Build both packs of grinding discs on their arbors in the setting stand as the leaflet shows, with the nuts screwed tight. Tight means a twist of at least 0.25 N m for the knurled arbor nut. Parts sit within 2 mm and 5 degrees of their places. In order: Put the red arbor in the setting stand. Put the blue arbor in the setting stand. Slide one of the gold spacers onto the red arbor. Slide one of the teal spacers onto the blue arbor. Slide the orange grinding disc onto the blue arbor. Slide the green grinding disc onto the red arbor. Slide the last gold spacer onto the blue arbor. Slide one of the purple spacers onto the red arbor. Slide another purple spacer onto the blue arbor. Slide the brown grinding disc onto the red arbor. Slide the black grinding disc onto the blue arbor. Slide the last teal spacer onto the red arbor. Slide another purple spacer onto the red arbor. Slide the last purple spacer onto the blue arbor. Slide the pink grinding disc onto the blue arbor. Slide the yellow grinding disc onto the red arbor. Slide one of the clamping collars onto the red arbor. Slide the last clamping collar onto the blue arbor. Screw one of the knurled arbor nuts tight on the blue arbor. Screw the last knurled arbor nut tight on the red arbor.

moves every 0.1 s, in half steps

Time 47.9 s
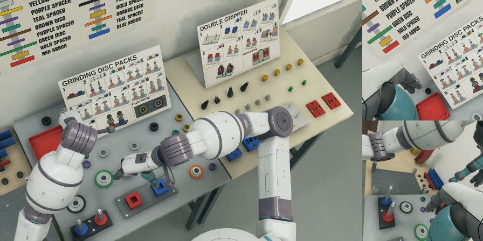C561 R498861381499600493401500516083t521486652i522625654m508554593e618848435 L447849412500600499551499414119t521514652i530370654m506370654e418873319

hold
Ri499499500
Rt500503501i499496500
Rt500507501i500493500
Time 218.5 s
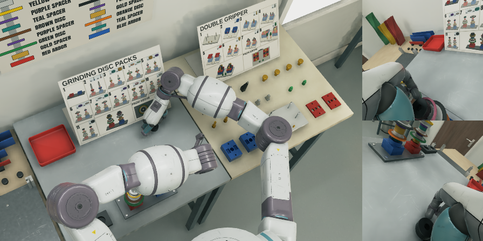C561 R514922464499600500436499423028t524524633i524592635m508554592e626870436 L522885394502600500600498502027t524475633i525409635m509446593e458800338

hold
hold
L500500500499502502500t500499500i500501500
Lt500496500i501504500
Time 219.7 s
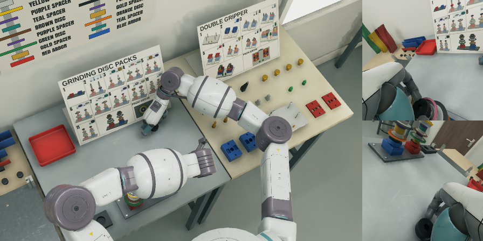C561 R514922464499600500436499423028t524524633i524592635m508554592e626870436 L522885394500600499598499480016t525468632i526416634m509446589e456800336

L497498500501610498500t501483495i503517493m500500496
L497498500501616498500m500500496e402540424
L497498503501614498500i503518493m500500496
L497498503503612497500m500500496e396570412
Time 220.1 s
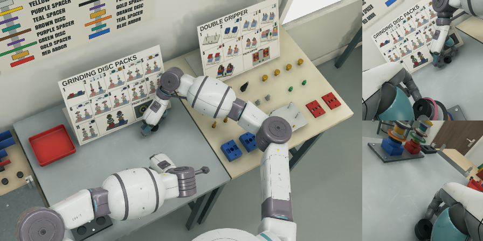C561 R514922464499600500436499423028t524524633i524592635m508554592e626870436 L521885395500600498553499415016t525468633i525416635m509446584e438808323

L497500503503606497500
L499500502503598497500m500500497e420574424
L500500503501590496500
L500500503501584496500m500499498
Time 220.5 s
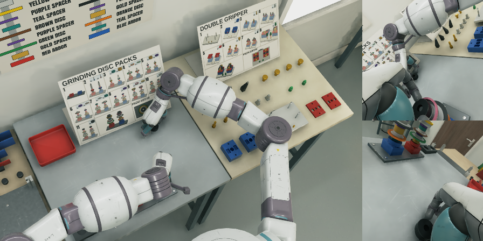C561 R514922464499600500436499423028t524524633i524592635m508554592e626870436 L521885395499600499494499400016t525468633i525416635m509446580e422822308

L500500503501580496500e463560467
L500500503500578497500m500498499
L500500503500578497500
L503500503498578496500
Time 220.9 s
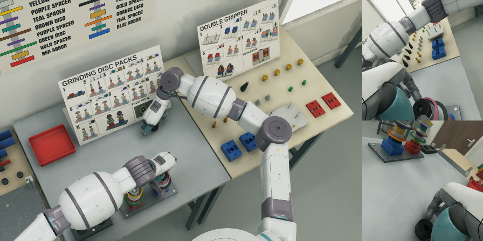C561 R514922464499600500436499423028t524524633i524592635m508554592e626870436 L521885396499600500441499419017t525468633i525416635m509444579e416834305

L503500503498578496500
L503500503498582499500e506562546
L503500503498584499500
L504500501497592500500e526556573
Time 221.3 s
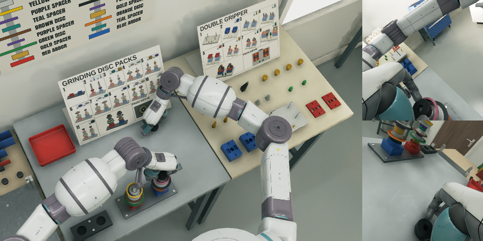C561 R514922464499600500436499423028t524524633i524592635m508554592e626869435 L522885396501600500404501473017t525468633i525416636m509444579e417847313

L506502499497602500500e543550592
L506502499497612500500
L506502499497616500500e569530608
L504502498497616503500
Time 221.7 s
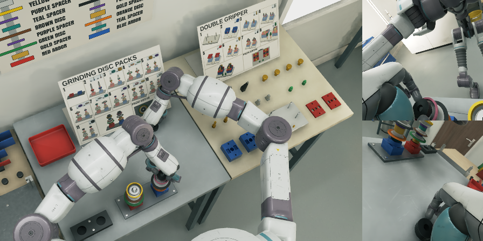C561 R514922464499600500436499423028t524524633i524592635m508554592e626870436 L522885396502600501409502541017t525468633i525417636m509444579e426856332

L505500497497616503500e581506597
L504500495499618504500e579462580
L504502495499618504500e575404559
Re500504500 L502502494501614506500e571374540
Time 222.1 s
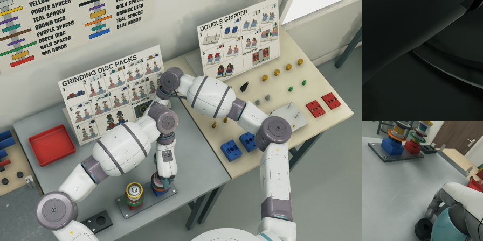C561 R514922464499600500436499423028t524524633i524592635m508554592e626870436 L523885395503600500478500597017t530468633i525417635m509444579e441849348

R500496500 L500498500498458499500e476542483
Lt493484493i503517491
L490502502495426496500
hold
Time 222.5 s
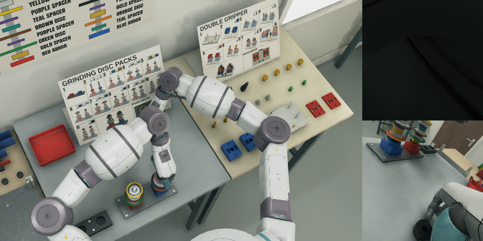C561 R513922464499600500436500423028t524524633i524592635m508554592e626870436 L522885395504600501452501588017t522468634i526417635m509444579e438854345

R509500502 L510498503
Lt503484493i503518492
hold
hold
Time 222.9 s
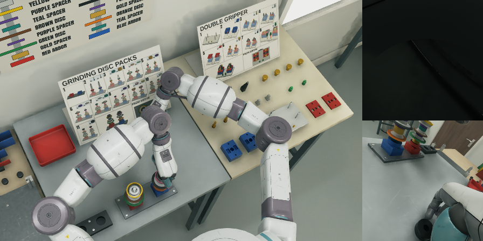C561 R514922464499600500436499423028t524524633i524592635m508554592e626870436 L522885395503600501452501588017t521468633i526417635m509444579e438855345

L504500501500512500500
L504500501502524501500e514482511
L503500500500530503500e518462512
L503500500500532503500e521450512
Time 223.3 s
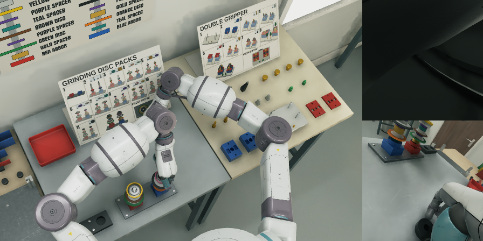C561 R514922464499600500436499423028t524524633i524592635m508554592e626870436 L523885395504600501468501595017t526468633i526417635m509444579e440851347

Re500496500 L501500498500534503500e522448511
R500500500 L501500498500534503500e519448508
L501500498500526503500e518462507
L501500498500518503500e515476507
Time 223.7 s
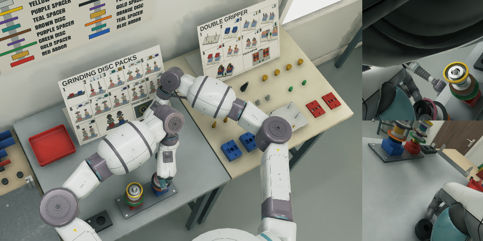C561 R514922464499600500436499423028t524524633i524592635m508554592e626870436 L523885395503600501487500599017t530468633i526417635m509444579e443842348

L502500501499514502500e509480502
L503500500499514502500e510480503
L500500500500498500500e497502497
Re500506500 Le496512499
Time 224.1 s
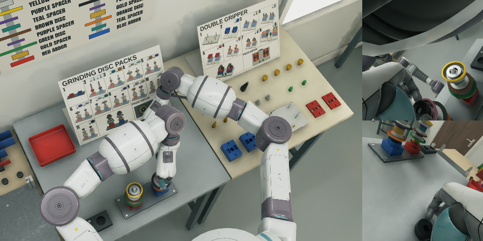C561 R514922464499600500436499423028t524524633i524592635m508554592e626870436 L523885395504600501489500599017t529468633i526417635m509444579e444840348

Lt493483493
hold
hold
R504500501t500502500i500497500 Lt496489496i502512495e504490501
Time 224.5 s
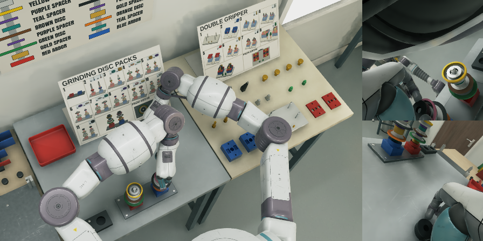C561 R514922464499600500436499423028t524524633i524592635m508554592e626871436 L522885395504600501488500599017t529468634i526417635m509444579e444841348

R504500501500498500500t500504500i501495500 Lt499497499i501503499e504482498
R504500501t500505500i501495500 Lt500501500i500499500e505474497
Rt500505500i501495500 L503498500
Ri500499500 Lt500502500i500499500e504484498
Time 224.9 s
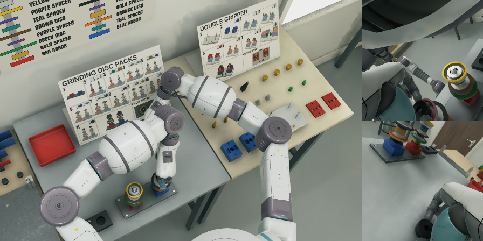C561 R515922464499600500437499423021t524529633i525586635m508554592e626871436 L523885395504600501489500599019t530469634i526416636m509444579e444837347

Ri500501500 L500494500500498500500i500499500
Rt500502500 L488480498500488500500t499504501i499496500
Rt500499500i500497499 L474468494499476502500t497508500i498492500m500501505
Rt500504499i501492498m500500497 L452462489499466502500t496506500i499493500m500500507e461478453
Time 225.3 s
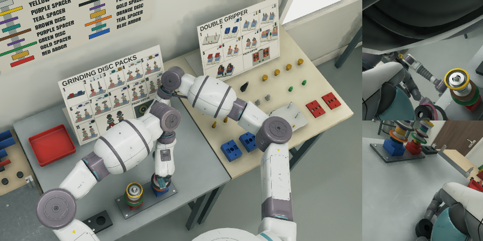C561 R515922464499600500437499423019t524531633i525586635m508554592e626870436 L520880394503600500478500597028t528476634i525410636m509445582e442834345

Rt501508497i502488496m500499496 L436466486500462500500t497502499i500496499m500500507e451478439
R500496500t501509497m500500496 L423470483500462500500t498499499m500500507e443488430
R500490497t501511497i502489497m500500496 L416474483500462500500m500501506e443496427
R498478493500490500500m500500496 L413474483500462500500t499499500m500501505e446496424
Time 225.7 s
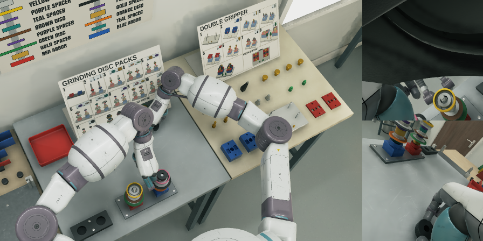C561 R515921464499600500437499422016t524532633i526583635m508554587e626870436 L503874391502600502452500588029t525476633i525408635m509445591e431831331

R497468485500478500500m500500496 L412476482500462500500e450494423
R493458474500468500500i501489495m500500496 L408478479497462500500t499500500e453502425
R490454461500464500500 L406480479497462500500e453516425
R489458450500462500500m500500496e467478502 L406484479500464500500e458520425
